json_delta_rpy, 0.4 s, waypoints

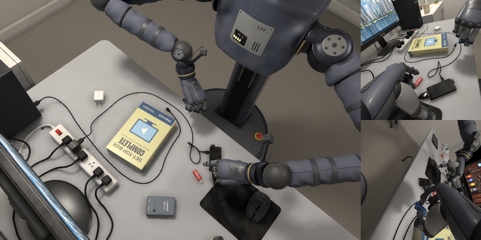R 320 -49 73, 26 -1 -97, 16 99 3, 5, tips 17 32 107, 21 59 108, 6 45 63, -10 43 56, -22 41 51. L 430 165 83, -25 -24 -94, -57 82 -5, 71, tips 15 12 123, 15 -104 124, 6 -43 74, -10 -40 66, -21 -39 59. Base. Camera 828 216 1028, -41 -25 -88, -62 78 7

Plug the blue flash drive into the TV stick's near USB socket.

{"right": {"position": {"x": -12.7, "y": 40.8, "z": 10.3}, "rotation": {"roll": -0.2, "pitch": -0.5, "yaw": 22.7}, "grip": 0.00, "thumb": {"thumb_x": 1.6, "thumb_y": 3.9, "thumb_z": -2.5}, "index": {"index_x": -1.7, "index_y": -7.4, "index_z": -4.4}, "middle": {"middle_x": 0.0, "middle_y": 0.0, "middle_z": -0.1}, "ring": {"ring_x": -0.1, "ring_y": 0.3, "ring_z": -0.3}, "little": {"little_x": 0.4, "little_y": 0.0, "little_z": 0.2}}, "left": {"position": {"x": 0.4, "y": 0.2, "z": -0.5}, "thumb": {"thumb_x": 0.0, "thumb_y": 0.1, "thumb_z": 0.0}, "index": {"index_x": 0.0, "index_y": -1.6, "index_z": -0.8}, "middle": {"middle_x": 0.0, "middle_y": 0.1, "middle_z": 0.0}, "ring": {"ring_x": -0.1, "ring_y": 0.3, "ring_z": 0.5}, "little": {"little_x": 0.2, "little_y": 0.0, "little_z": 0.0}}, "base": {"forward": -0.2, "left": 0.0, "turn_left": 0.0}}
